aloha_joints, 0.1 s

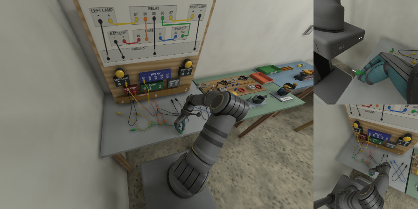R joints 57 42 33 105 1 79 -108, 304 -98 29, -47 -2 -88, -6 100 1, 3, tips 16 25 104, 14 45 105, 5 37 53. Torso joints 519. Base. Head -15 48. Camera 16 138 669, 65 -17 -74, -26 -97 0
[0.997, 0.725, 0.570, 1.833, 0.017, 1.380, -1.884, 0.04, 0.016, 0.025, 0.104, 0.014, 0.045, 0.105, 0.005, 0.037, 0.053, 0.519, 0.000, 0.000, 0.000, -0.260, 0.839]

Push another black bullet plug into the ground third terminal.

[1.012, 0.804, 0.518, 1.652, -0.059, 1.504, -1.950, 0.00, 0.017, 0.037, 0.102, 0.016, 0.034, 0.101, 0.005, 0.037, 0.053, 0.519, 0.000, 0.000, 0.000, -0.259, 0.839]
